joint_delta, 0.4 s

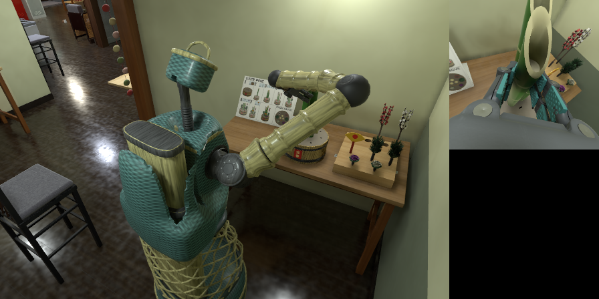R joints 137 37 57 120 67 88 109, 754 -197 316, 69 -44 -57, -54 -84 0, 36. Torso joints 502. Base. Camera -629 -738 1020, 62 51 -59, 61 -79 -3

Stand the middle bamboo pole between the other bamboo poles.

R484501489510480494521490 B500500500
